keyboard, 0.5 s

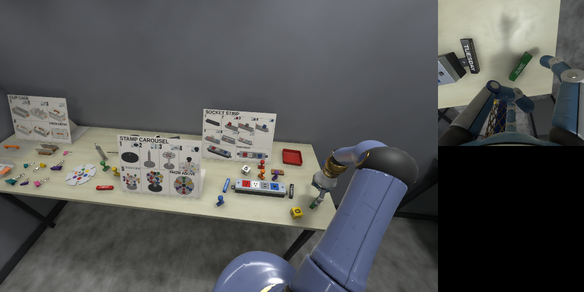R 466 746 471, -1 100 2, 65 2 -76, 84, tips 0 26 97, 54 31 147, -53 31 147. Base. Camera 821, 0 68 73, 100 0 0

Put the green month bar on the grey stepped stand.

> d1 f12 i2 j1 thumb 0 2 3
